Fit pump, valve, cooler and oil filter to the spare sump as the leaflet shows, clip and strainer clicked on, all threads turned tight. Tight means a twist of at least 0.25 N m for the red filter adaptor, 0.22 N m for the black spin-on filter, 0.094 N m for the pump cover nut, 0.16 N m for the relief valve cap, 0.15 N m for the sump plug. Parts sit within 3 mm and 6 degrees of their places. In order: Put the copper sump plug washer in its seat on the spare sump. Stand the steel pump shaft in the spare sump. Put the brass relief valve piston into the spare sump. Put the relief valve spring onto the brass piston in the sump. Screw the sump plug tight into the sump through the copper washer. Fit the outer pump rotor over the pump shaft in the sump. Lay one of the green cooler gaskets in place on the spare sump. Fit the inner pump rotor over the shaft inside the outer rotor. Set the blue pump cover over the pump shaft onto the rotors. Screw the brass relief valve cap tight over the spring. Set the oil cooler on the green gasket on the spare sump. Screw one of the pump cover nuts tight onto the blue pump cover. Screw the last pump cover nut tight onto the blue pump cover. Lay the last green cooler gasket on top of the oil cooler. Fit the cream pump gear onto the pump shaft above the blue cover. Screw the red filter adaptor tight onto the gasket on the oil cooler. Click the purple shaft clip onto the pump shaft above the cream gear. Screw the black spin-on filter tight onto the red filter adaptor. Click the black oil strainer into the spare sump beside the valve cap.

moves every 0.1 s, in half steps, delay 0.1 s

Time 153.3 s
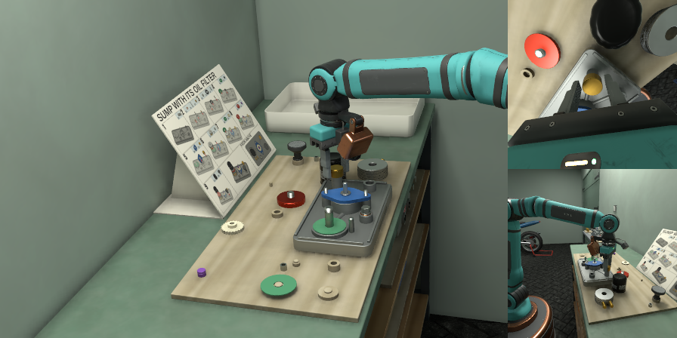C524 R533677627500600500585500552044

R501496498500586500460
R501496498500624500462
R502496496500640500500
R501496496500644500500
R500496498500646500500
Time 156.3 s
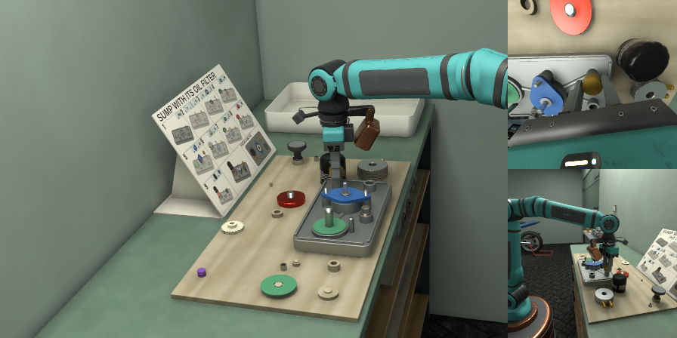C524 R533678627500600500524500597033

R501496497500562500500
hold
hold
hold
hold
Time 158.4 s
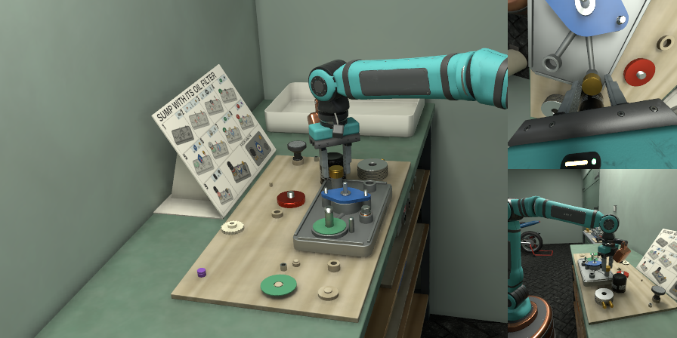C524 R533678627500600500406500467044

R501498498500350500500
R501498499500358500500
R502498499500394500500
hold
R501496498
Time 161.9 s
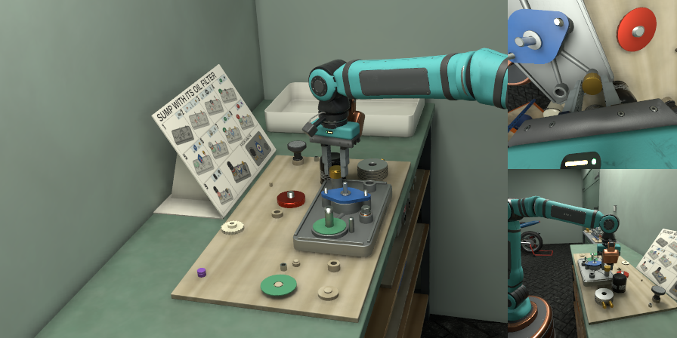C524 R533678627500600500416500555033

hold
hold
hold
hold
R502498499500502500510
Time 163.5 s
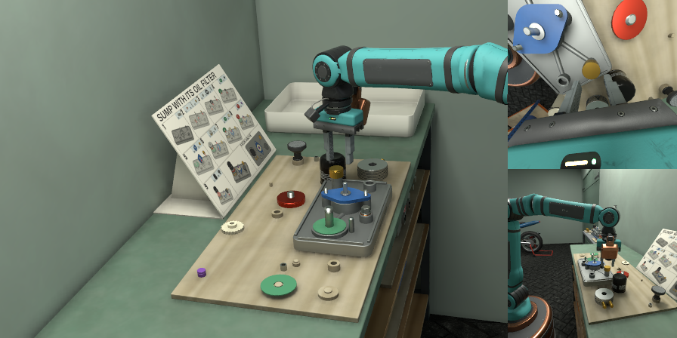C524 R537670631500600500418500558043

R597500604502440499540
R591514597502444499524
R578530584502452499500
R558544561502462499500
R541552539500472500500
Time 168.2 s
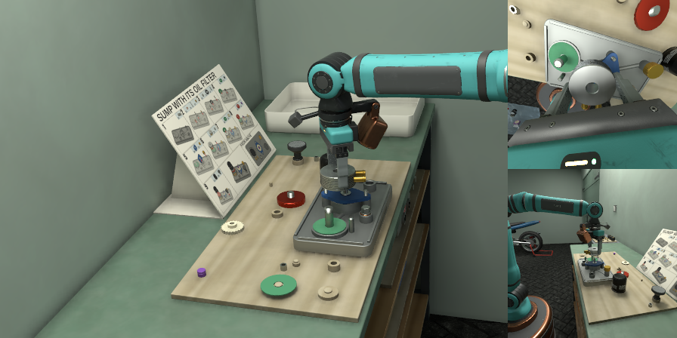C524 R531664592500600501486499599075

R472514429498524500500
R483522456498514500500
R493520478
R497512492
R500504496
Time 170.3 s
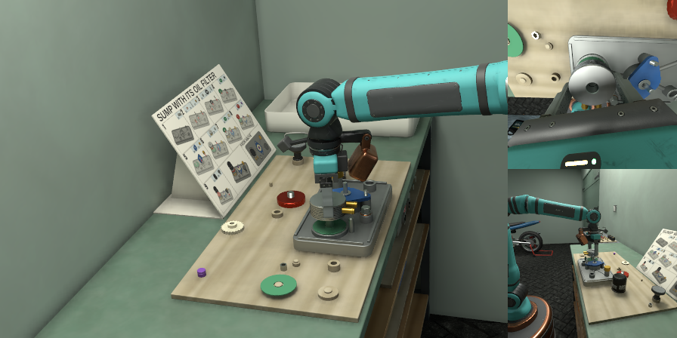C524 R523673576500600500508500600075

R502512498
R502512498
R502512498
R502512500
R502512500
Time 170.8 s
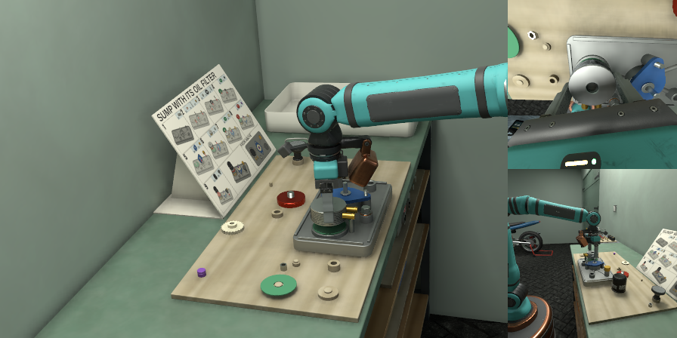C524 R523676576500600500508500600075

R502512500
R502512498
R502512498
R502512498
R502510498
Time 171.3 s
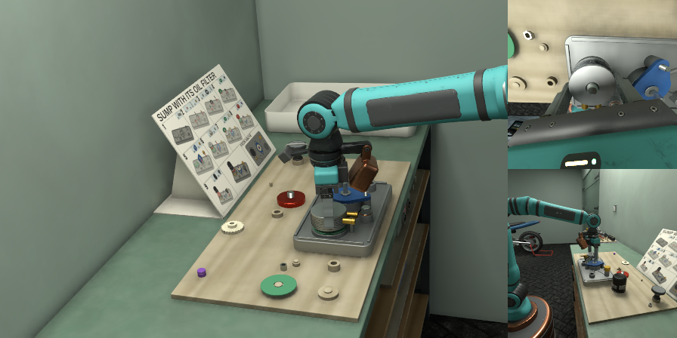C524 R523679576500600500508500600075

R502506498
hold
hold
R502500500500500500510
hold
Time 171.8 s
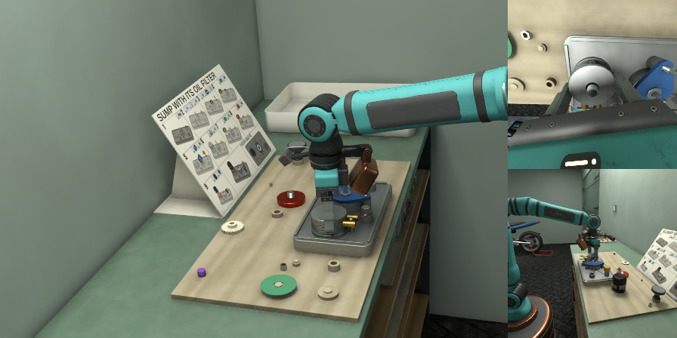C524 R523680576500600500508500600075

hold
hold
R502494498
R502478498
R500458498500496500500
R498440494500480500500
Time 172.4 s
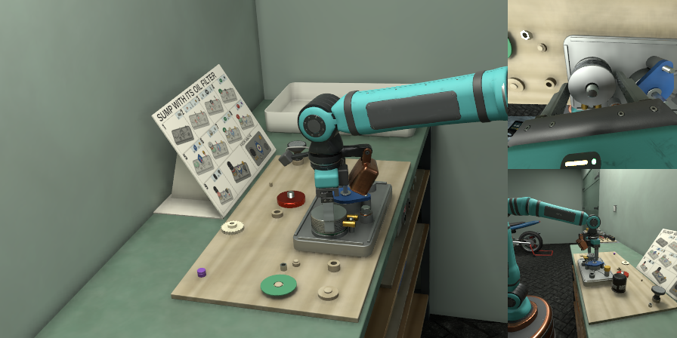C524 R523681576500600500508500600085

R491432491500456500500
R481442479500424500500
R468456470500398500500
R461474464500380500500
R458486461500372500460
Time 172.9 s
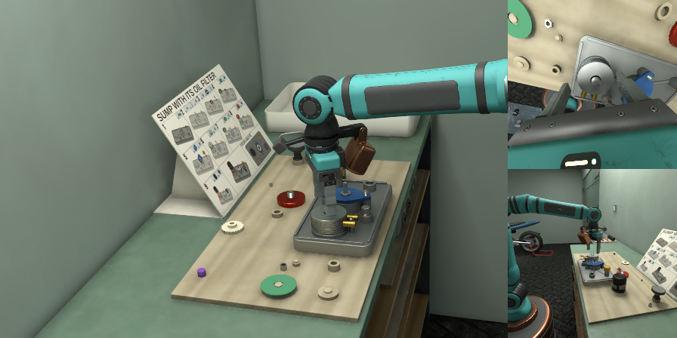C524 R521670574500600500484500599085

R460494461500368500460
R462496463500366500460
R463498466500364500472
R466498468500364500500
R466498468498366501500
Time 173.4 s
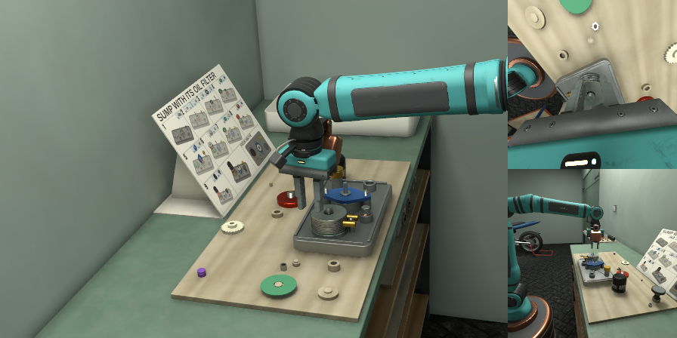C524 R512668567501600501410500544027

R466498468499366502500
R467500469498366502500
R466504469500364502500
R469508469500366500500
R468512469500366500500
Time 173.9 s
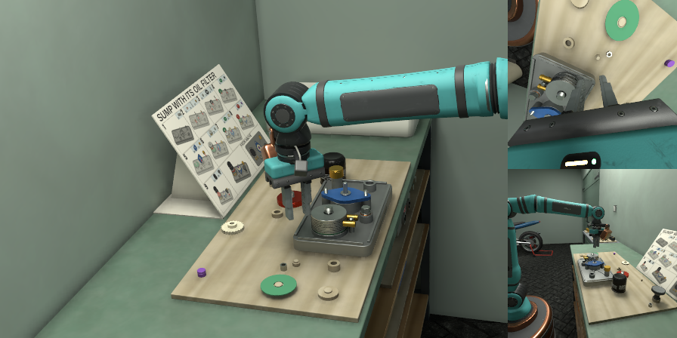C524 R506668561500600500409500458027

R470518469500366500500
R472524471500366500500
R473532475500366500500
R477538477500368500500
R481542482498376500500
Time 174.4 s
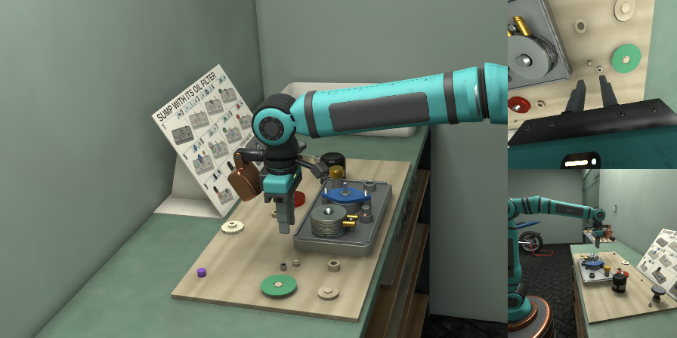C524 R500672555500600501476501403027

R487544487498388500500
R493544491500404500500
R495542495500420500500
R500538496500442500500
R499534497500462500500
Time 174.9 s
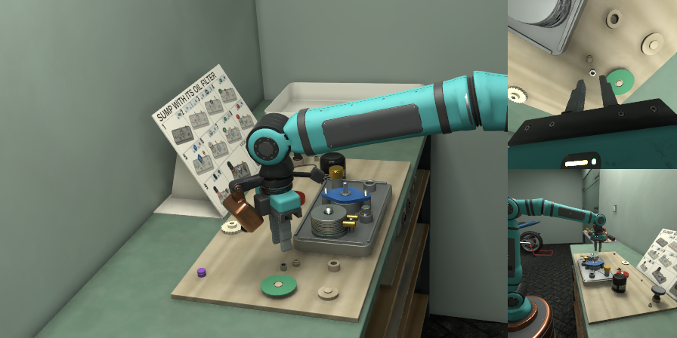C524 R497681553500600501547500412027

R501522498500478500500
hold
hold
hold
hold
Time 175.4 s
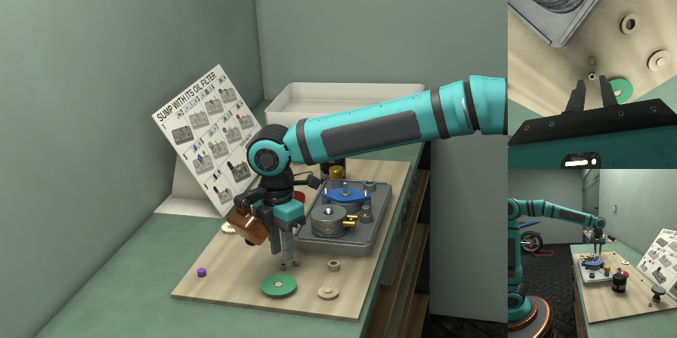C524 R496686552500600501562500422027

hold
hold
R502498501
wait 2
R502514501
R504528501
R504540501
R503538500
R503530500
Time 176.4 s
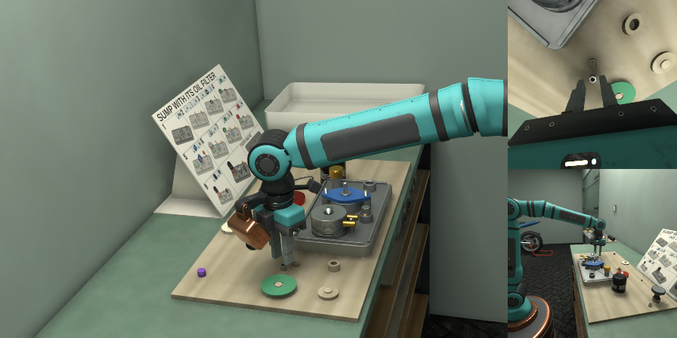C524 R497689553500600501562500422027

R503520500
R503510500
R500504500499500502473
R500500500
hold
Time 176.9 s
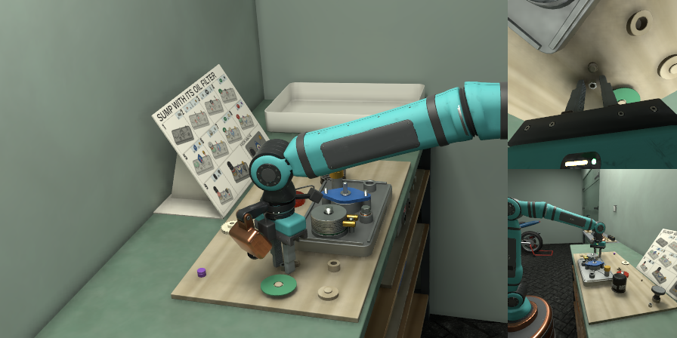C524 R497694553500600501562500422027

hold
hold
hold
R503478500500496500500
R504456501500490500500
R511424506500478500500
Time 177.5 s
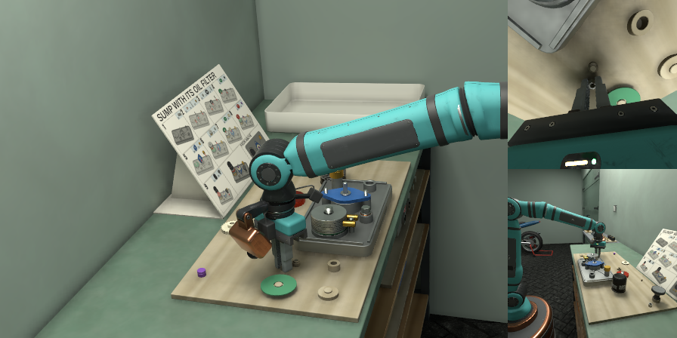C524 R497693553500600500563500422012

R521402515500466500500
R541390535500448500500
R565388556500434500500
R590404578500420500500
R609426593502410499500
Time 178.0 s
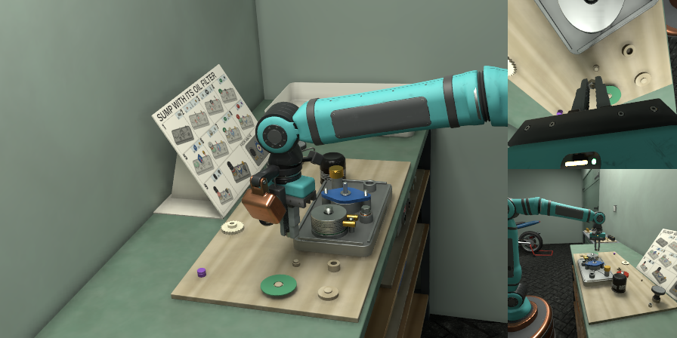C524 R503675559500600500583500444012

R620454605502404499500
R626476610502400499500
R628490612502402499500
R627496611502406498500
R621498603502418498500
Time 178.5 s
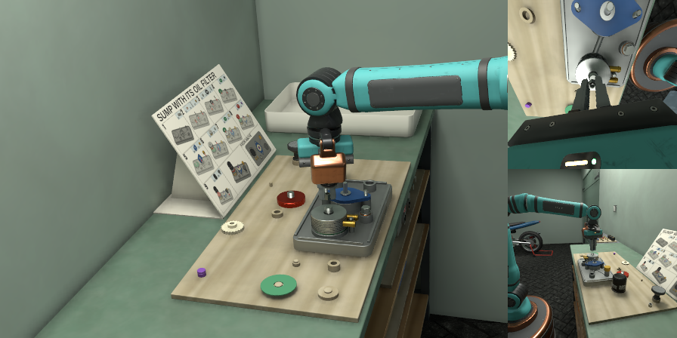C524 R525667579499600499600501504012

R609502593502432498500
R592510577502448498500
R573518563503462499500
R549530541501474498500
R527532523
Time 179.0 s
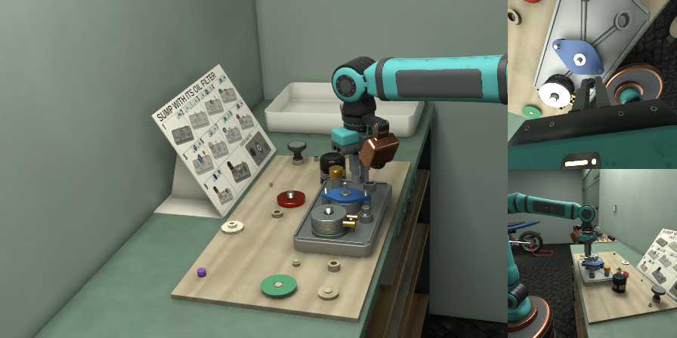C524 R544669595500600500590500543012

R513526509500492500500
R505516503
R503506499
hold
hold
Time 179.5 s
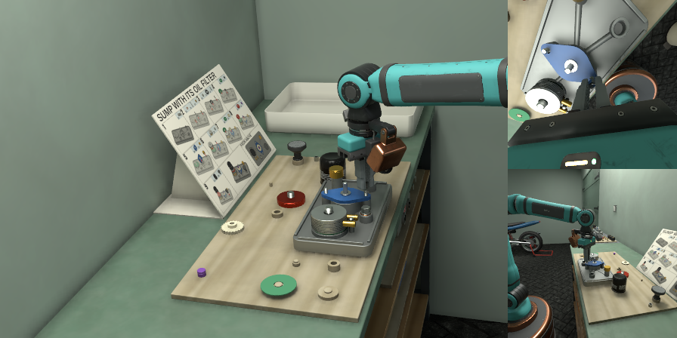C524 R546673597500600500588500547012

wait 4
R502498496
hold
hold
R501498498
R501502498
R501504498
R501508498
R501510498
R501512498
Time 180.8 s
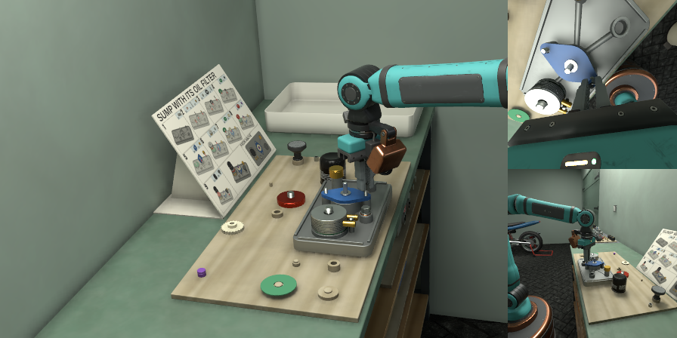C524 R546674597500600500588500547012

R501512498
R501512498
R501510498
hold
hold
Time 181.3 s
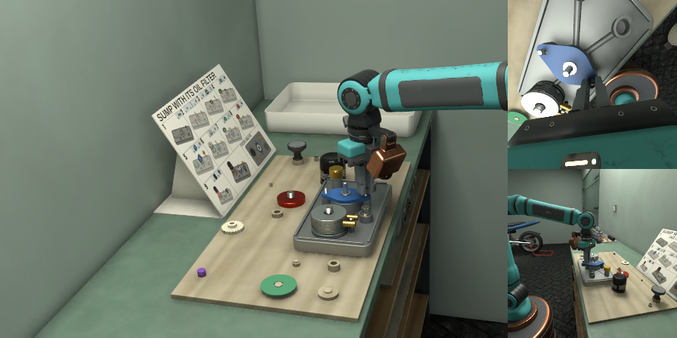C524 R546676597500600500588500547012

hold
R501502498500546500500
R503502499500590500500
R503502499500630500500
R503502499500646500500
R502502498500652500500
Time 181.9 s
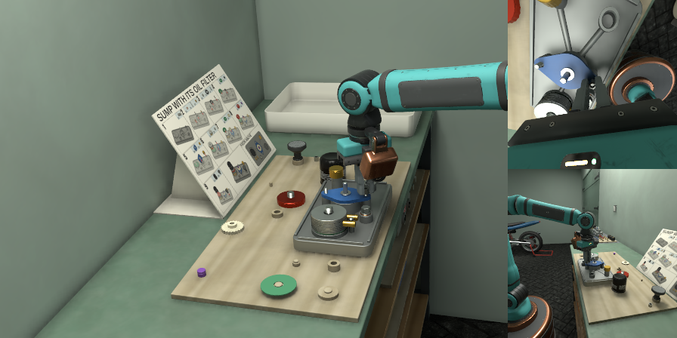C524 R546676597500600500599500515012

R502502498500654500500
R501502498500656500500
R503502496500656500500
R502502496500656500500
R503502497500656500500
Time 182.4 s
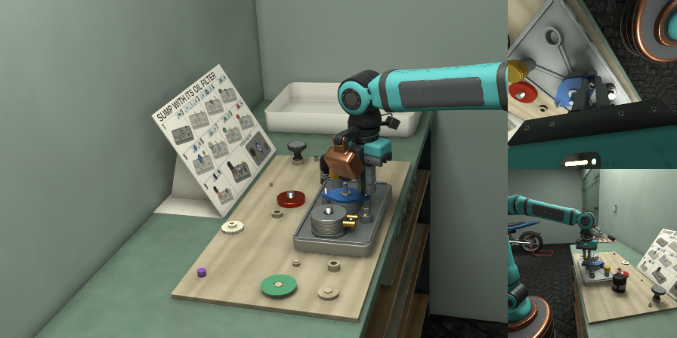C524 R546676597500600500565500424012

R502502497500654500500
R501502498500654500500
R500502498500654500500
R502502498500656500500
R501502497500656500500
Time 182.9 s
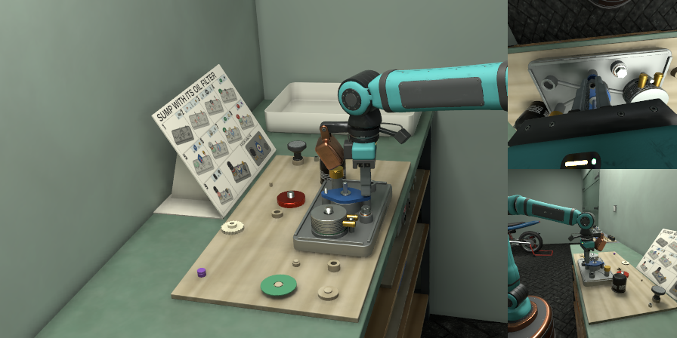C524 R546677597500600500480500402012

R501502497500656500500
R500502497500656500500
R500502497500656500500
R501502498500656500500
R500502498500654500500
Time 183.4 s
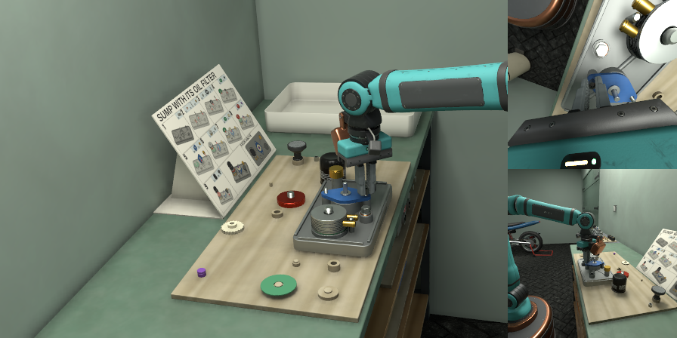C524 R546677597500600500403500476012

R500502498500654500500
R500502500500654500500
R500502500500656500500
R500502500500656500500
R500502500500656500500
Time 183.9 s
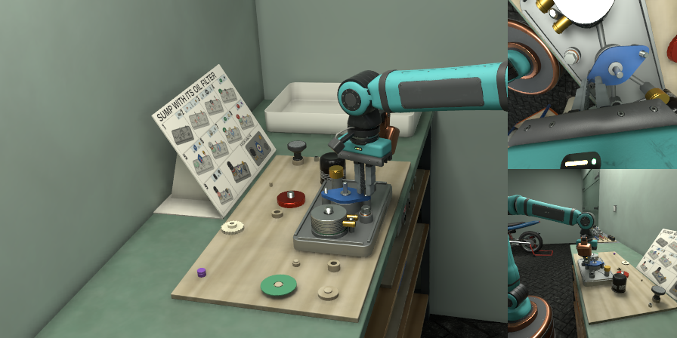C524 R546677597500600500429500570012

R500502500500656500500
R502502501500654500500
R502502500500648500500
R502502500500610500500
R502502500500566500500
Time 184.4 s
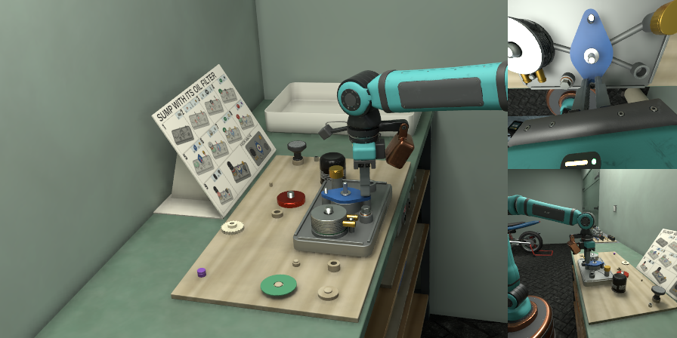C524 R546677597500600500522500597012

hold
hold
hold
hold
R502498499
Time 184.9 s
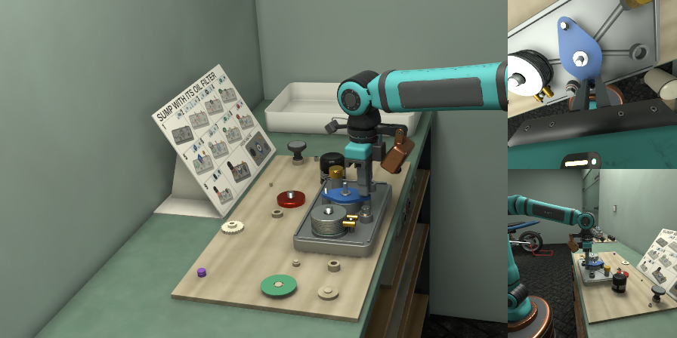C524 R546677597500600500549500587012

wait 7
R502498499500492500511
R502500499500456500500
R501502497500412500500
R501500497500376500500
R501500497500358500500
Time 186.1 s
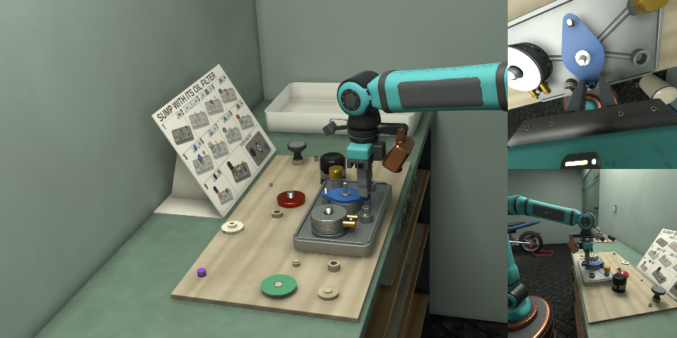C524 R546677597500600500540500592023

R502498498500352500500
R502498498500350500500
R503498497502348500500
R503498497502348501500
R504498498502348501500
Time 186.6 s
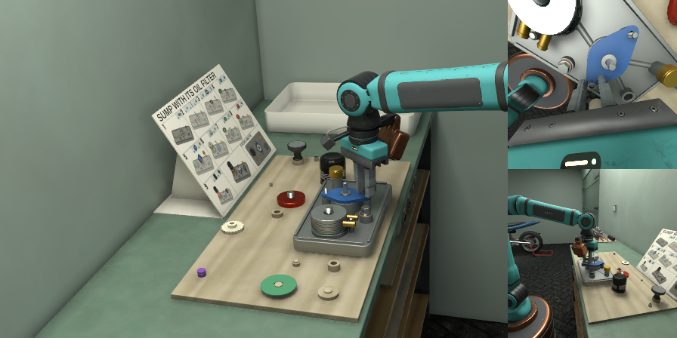C524 R546677597500600500442500581023

R503496497500348500500
R502496499500348500500
R501496497500348500500
R502498498500348500500
R502498498500350500500
